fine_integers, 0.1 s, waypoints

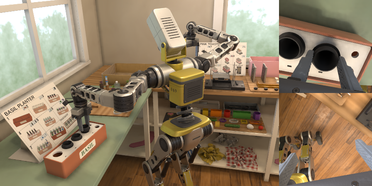R 281 -350 1117, 0 0 -100, 0 -100 0, 110. L 111 544 934, 0 0 -100, 55 -84 0, 45. Base. Camera -1021 865 1583, 79 -47 -39, -53 -85 -6
28102,-34958,111683,-31398,1,-5,11000,11091,54365,93389,-30099,-8970,-14,4518,0,0,0

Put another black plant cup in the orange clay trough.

28090,-34954,111651,-31400,5,-10,11000,11120,54335,92094,-30127,-9022,77,3765,-1,-4,-2
